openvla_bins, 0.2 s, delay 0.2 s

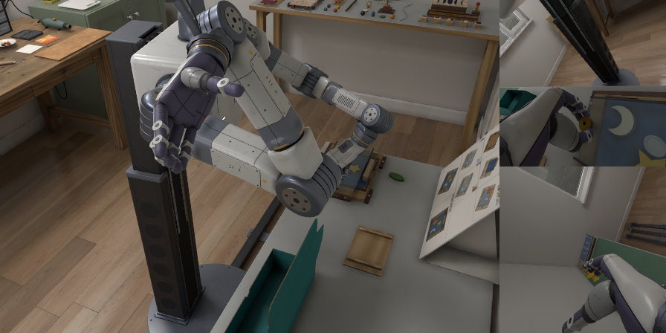R -62 -55 578, 39 50 -78, -76 65 4, 96, tips 15 -12 123, 21 106 124, 4 106 125, -13 107 122, -28 104 102. L 263 34 1440, 3 81 59, 96 -19 21, 19, tips 16 -29 124, 24 -63 125, 6 -64 124, -10 -42 56, -22 -41 51. Base. Camera 940, -3 -81 -59

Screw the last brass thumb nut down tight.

128 128 128 128 128 128 255 128 128 128 128 128 128 128 128 128 128 128 128 128 128 128 128 128 128 126 60 78 79 128 132 128 128 123 128 128 124 128 128 128 128 128 128 129 128 128 128
